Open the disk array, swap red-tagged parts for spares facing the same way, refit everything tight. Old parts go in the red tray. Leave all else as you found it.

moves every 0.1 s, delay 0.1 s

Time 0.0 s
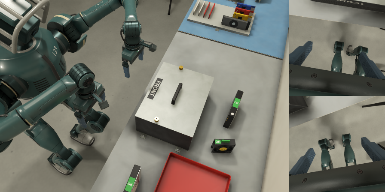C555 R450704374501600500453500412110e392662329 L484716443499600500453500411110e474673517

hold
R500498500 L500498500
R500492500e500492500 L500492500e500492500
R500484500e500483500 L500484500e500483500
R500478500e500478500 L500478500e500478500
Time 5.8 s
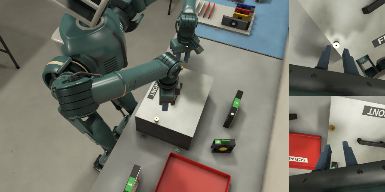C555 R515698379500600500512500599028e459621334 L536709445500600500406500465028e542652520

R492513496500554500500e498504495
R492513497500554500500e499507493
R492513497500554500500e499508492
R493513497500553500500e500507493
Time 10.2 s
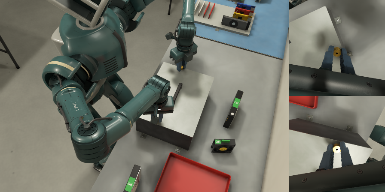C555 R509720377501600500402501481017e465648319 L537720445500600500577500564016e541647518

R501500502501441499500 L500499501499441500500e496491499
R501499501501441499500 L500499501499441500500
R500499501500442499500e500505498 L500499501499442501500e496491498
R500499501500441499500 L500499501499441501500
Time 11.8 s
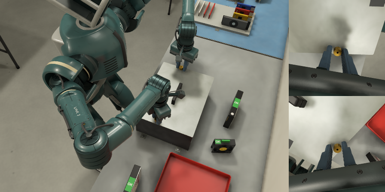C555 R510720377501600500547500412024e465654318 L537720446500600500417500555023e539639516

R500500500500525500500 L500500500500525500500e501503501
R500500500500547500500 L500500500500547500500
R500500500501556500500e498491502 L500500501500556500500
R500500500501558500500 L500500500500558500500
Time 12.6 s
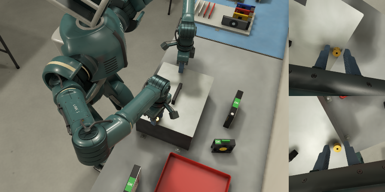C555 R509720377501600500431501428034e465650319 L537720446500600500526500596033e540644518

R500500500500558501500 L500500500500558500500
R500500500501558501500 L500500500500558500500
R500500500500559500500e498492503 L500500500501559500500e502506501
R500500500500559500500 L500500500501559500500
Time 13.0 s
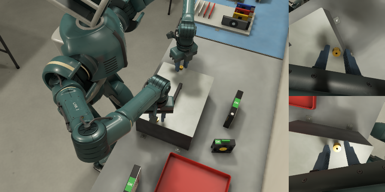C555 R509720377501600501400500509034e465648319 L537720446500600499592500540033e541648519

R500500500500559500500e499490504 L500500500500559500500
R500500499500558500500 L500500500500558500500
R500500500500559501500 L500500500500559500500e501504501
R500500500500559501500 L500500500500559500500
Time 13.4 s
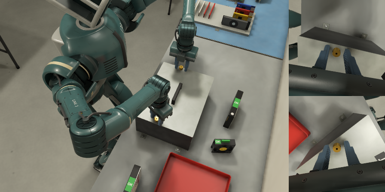C555 R510720377501600500444501583034e464644321 L537720446500600500589500454033e542651520

R500500500500559500500e499488505 L500500500500559500500
R500500500500558500500 L500500500500558500500
R500500500500559500500 L500500500500559500500
R500500500500558501500e499488507 L500500499500558499500e501503499
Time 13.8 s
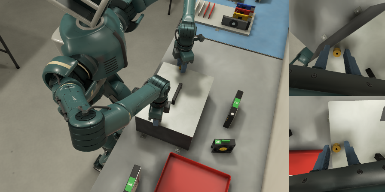C555 R509720377501600500530499595034e464639323 L537720446500600500520500402033e543654520

R500500500500558501500 L500500500501558499500
R500499500500559500500 L499500500501559500500
R500500500500558500500 L500500500500558500500e501505500
R500500500500555500466 L500500500500554500466
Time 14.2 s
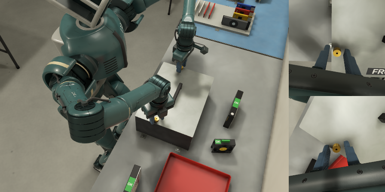C555 R510720377501600500593499537034e463634326 L537720446500600500436500423033e543656520

R500500500500534500500 L500500500500534500500
R500500500500511500500 L500501500500512500500
L500500500
R500500499500500500500
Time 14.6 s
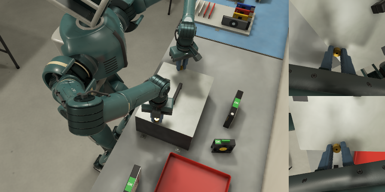C555 R509720377501600500599499486018e463631328 L537720446500600500406500465017e544657520

hold
hold
hold
R500500500500475500500 L500500500500475500500e499495499
R500500500500450500500 L500500500500450500500
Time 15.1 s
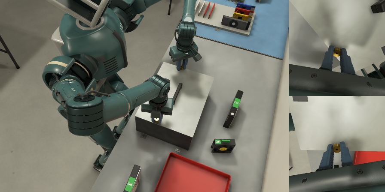C555 R509720377501600500600499491017e463631328 L537720446500600500408500460017e544657520

R501500500500442500500e501511493 L500500500500443500500
R501500500500442500500 L500500500500442500500
R501500500500442499500 L500500500500442500500e499494499
R501500500500441499500 L500500500499441500500
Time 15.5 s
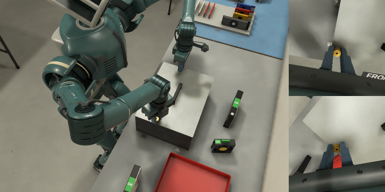C555 R509720377500600500572500570017e464636325 L537720446500600500471500404017e543655520

R501500500500441499500e500510494 L500500500499441500500e498493500
R501500500500441499500 L500500500499441500500
R501500500501441499500 L500500500499441500500
R501500501501442499500e500509496 L500500500499442500500e498494500
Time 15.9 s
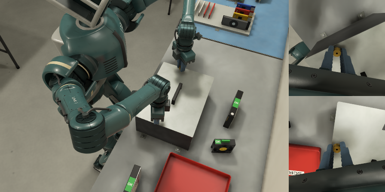C555 R509720377500600500490500600017e464641322 L537720446500600500556500417017e543652519

R501500501501442499500 L501500500499442500500
R501500501501441499500 L501500500499441500500e498493500
R501500501500441499500 L501500500499441500500
R501500501500441499500e500507497 L501500500499441500500e497493500
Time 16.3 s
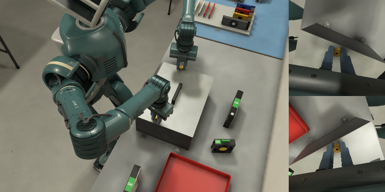C555 R509720377501600500417500556017e464645320 L537720446500600500600500491017e542650519

R501500502501441499500 L501500500499441500500
R501500502501441500500 L501500500500441500500
R501500502500441500500e501505498 L501500500500441500500e498491498
R501500502500440499500 L501500500500440500500
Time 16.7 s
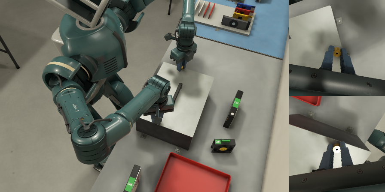C555 R509720377501600500405500470017e464649319 L537720446500600500569500572016e541647519

R501500502501441499500 L501499500499442500500
R500500502501442500500e500506498 L501499500499442500500e497491499
R500500502500441499500 L501499501500441500500
R500500501500441499500 L501499501500441500500
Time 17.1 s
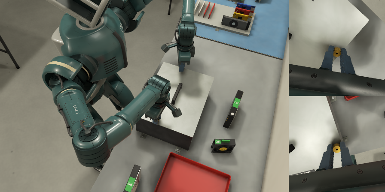C555 R509720377501600500463500407017e465652318 L537720446500600500488500599016e540643518

R500500501500441500500e500505499 L501499501500441500500e496490497
R500500501500445500500 L501499501500445500500
R500500501500466500500 L501499501500466500500
L501499501500488500500
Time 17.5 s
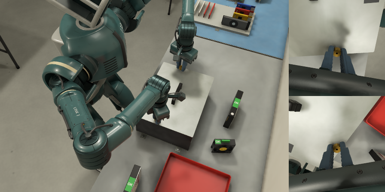C555 R509720377501600500543500410017e465654317 L537720445500600500419500559016e539640516

R500500501500498500500
hold
hold
R500500501500500500510 L501499501500501499510
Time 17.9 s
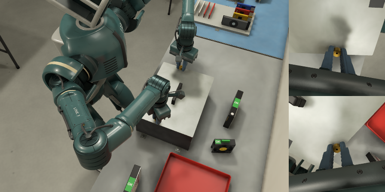C555 R509720377501600500547500412017e465655317 L537720445499600500416500555016e538639516

R500500501500500500507 L501499501500501499507
hold
hold
R500500499500505500510 L500500499500504500510
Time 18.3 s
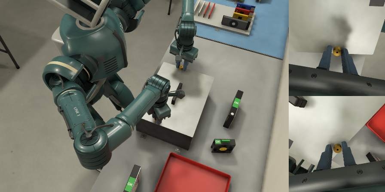C555 R509720377501600500547500412024e465655317 L537720446500600500417500555023e538639517

R500500500500525500500 L500500499500525500500
R500500500500547500500e499493501 L500500500500547500500e502506502
R500500500501556501500 L500501501500557500500
R500499500501558500500 L499500500501558500500
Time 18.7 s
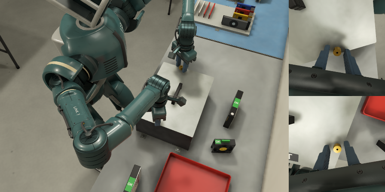C555 R509720377501600500501500400034e465653318 L537720446500600500451500587033e539641517

R500500500500559500500e499492502 L499500500501559500500
R500500500500558501500 L500500500500558500500
R500500500500559501500 L500501500500558500500e502507502
R500500500500559500500e499492502 L500501500500559500500
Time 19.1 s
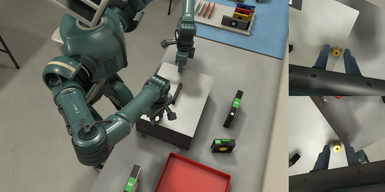C555 R509720377501600500423501436034e465651318 L537720446500600500537500593033e540645518

R500500500500559500500 L500500500500559500500
R500500500500559500500e499492502 L500500500500559500500
R500500500500559501500 L500500499500559499500
R500500500501559501500e499491503 L500500500500559499500e501505501
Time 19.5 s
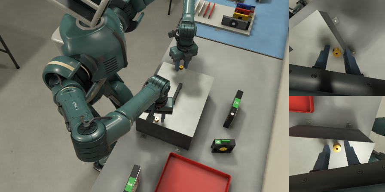C555 R509720377501600500402501520034e464647320 L537720446500600500595500530033e541648519

R500500500501559500500 L500500500501559500500
R500500500500558500500 L500500500501559500500
R500500500500559501500e500490505 L500500500500559500500e501506501
R500500500500559501500 L500500500500558500500
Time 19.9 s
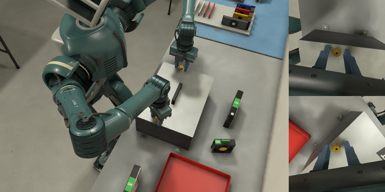C555 R509720377501600501454500589034e464644321 L537720446500600500583500444033e542651519

R500500500499558500500 L500500500500558500500
R500500499499558500500e500489506 L500500500501559500500e501505501
R500500500500559500500 L500500500500559500500
R500500500501559500500 L500500500500559500500e501504500
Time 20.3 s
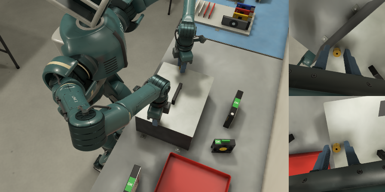C555 R510720377501600500540500592034e464639323 L537720446500600500509500400033e543653520

R500500500500559501500 L500500500501558500500
R500500500500558501500e500487509 L500500500500558500500
R500500500500559500500 L500501500500559500500e500503501
R500499500500555500466 L500500500500555499466
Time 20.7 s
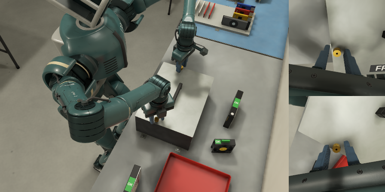C555 R510720377501600500596499527034e464634326 L537720446499600500428499430033e543656520

R500499499500534500500 L500499499500534499500
R500500500 L500500500500512500500
hold
R501500500500500500500
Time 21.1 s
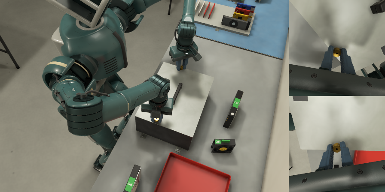C555 R509719377501600500599499486017e463631328 L537720446500600499406500466017e543657520

hold
hold
hold
R500500500500475500500 L500500500500475500500
R501500500500450500500 L500500500500450500500
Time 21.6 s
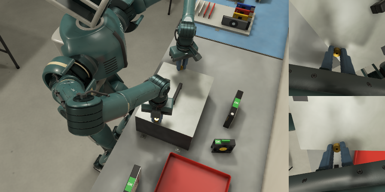C555 R509719377501600500599499490017e463631328 L537720446500600499408500461017e543657520

R501500500500442500500e502512492 L500500500500442501500e499494499
R501500500500442500500 L500500500500442501500
R501500501500441499500 L500500500500442500500
R501500501500442499500e500510494 L500500500499442500500e498494500
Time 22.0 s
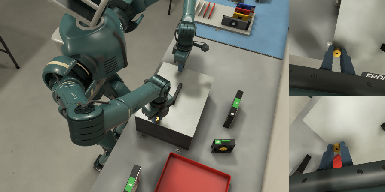C555 R509719377501600500571500570017e464636325 L537720446500600500471500404017e543655520

R501500501500441499500 L500500500499441500500
R501500501500441499500 L500500500499441500500
R501500501501441499500e500509495 L500500500499442500500e498494500
R501500501501441499500 L500500500499442500500
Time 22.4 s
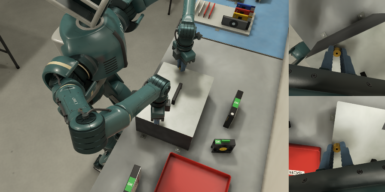C555 R509719377501600500491500600017e464641322 L537720446500600500556500417017e543653520

R501500501501441499500 L500500500499441500500e498493500
R501500501501442499500 L500500500499441500500
R501500501500441499500e500508497 L500500500499441500500
R501500501500441499500 L500500500499441500500e497493500
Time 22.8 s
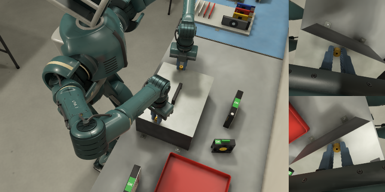C555 R509719377501600500417501555017e464645320 L537720446500600500600500492017e542650519

R501500501500442499500 L501500500499442500500
R501500501501442499500 L501500500499442500500
R501500501501441500500e500506498 L501500500500441500500e498491498
R501500501500441499500 L501500500500441500500
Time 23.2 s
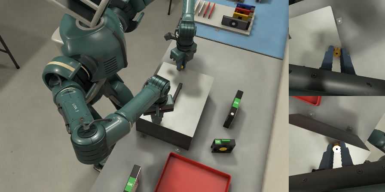C555 R509719377501600500404501471017e464649319 L537720446500600500570500572017e541647519

R501500501500441499500 L501500500500441500500
R501500501500441499500e501506498 L501500500500441500500e497491498
R501500501500441499500 L501500500499441500500
R501500501500441499500 L501500500499441500500
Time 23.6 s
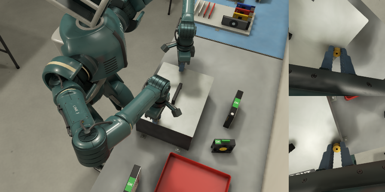C555 R509719377501600500463500407017e465652318 L537720445500600500488500599017e540643518

R501500501500441499500e500505498 L501500501499441500500e496490498
R501500501500445499500 L501500501500445500500
R501500501501466500500 L501500501500466500500
R501500501501488500500 L501500501500488500500
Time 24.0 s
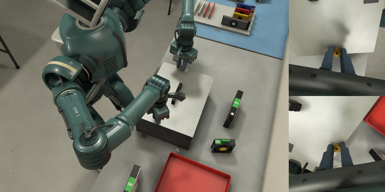C555 R509719377501600500543500409017e465654317 L537720445500600500419500559017e539639516

hold
hold
R501500501500500500510 L501500501500501500510
R501500501500500500507 L501500501500501500507
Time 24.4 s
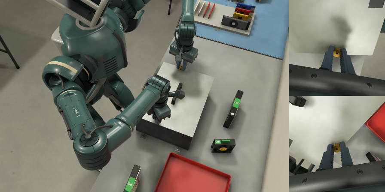C555 R509719377500600500547500412017e465655317 L537720445500600500416500555017e539639516

hold
hold
R499500500500505500510 L500500500500504500510
R500500500500525500500 L500500500500525500500
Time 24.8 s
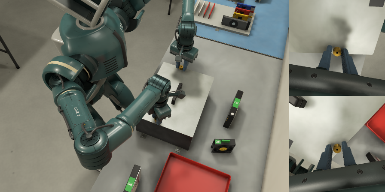C555 R510719377500600500546500411024e465655317 L537720446500600500417500556024e539639517

R500500500500547500500e498493501 L500500500500547500500
R500500500500557500500 L500500500500556500500e502507502
R500500500500558500500 L500500500500558499500
R500500500501559500500 L500500500500559499500
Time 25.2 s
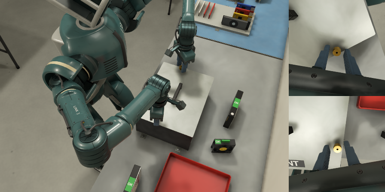C555 R510719377501600500479500402034e465652318 L537720446500600500471500596034e539642518

R500500500501558501500e499493502 L500500500501559500500
R500500500500559501500 L500500500501559500500
R500500500500559500500 L500500500500559500500e502507501
R500500500500558500500 L500500500500558500500
